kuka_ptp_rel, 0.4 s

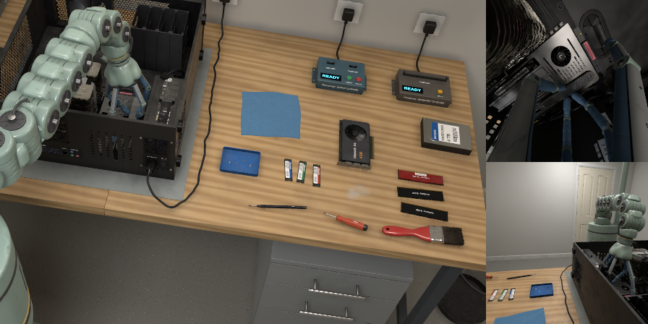R joints -7 30 -14 1 -9 29 81, 630 248 69, 12 -13 -98, 70 -69 18, 19, tips 0 -16 191, 108 -35 186, 9 13 191, -9 13 191, -109 -35 187. Torso joints 155. Camera -50 -851 1504, 45 43 -78, 77 -62 10

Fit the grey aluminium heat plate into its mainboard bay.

PTP_REL {A1 -0.24, A2 0.15, A3 0.15, A4 -0.12, A5 -0.23, A6 0.05, A7 0.44}
GRIP(4.1)
SET_thumb({thumb_x 0.0, thumb_y -1.5, thumb_z -0.1})
